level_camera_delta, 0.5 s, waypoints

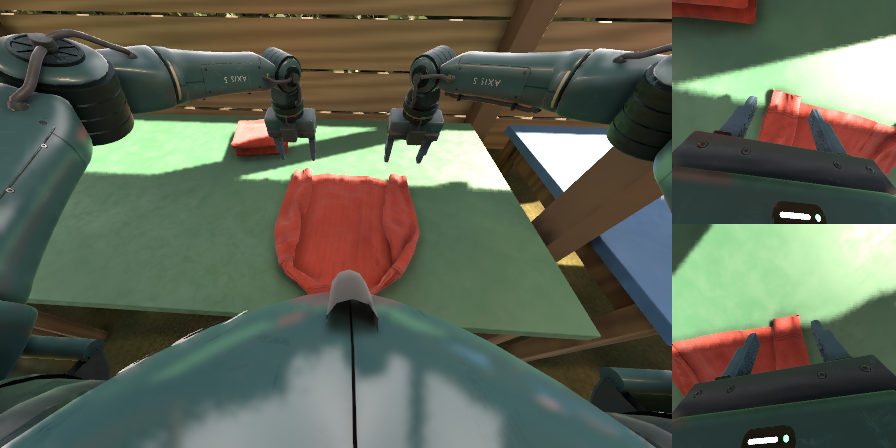R 176 350 501, 1 99 16, 100 0 -6, 73. L -103 360 526, 1 99 15, 100 0 -6, 72. Base. Head 3 52. Camera 434, 0 78 62, 100 0 0

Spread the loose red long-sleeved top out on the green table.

R503546499500500500494 L505541502500500500497 B500500500
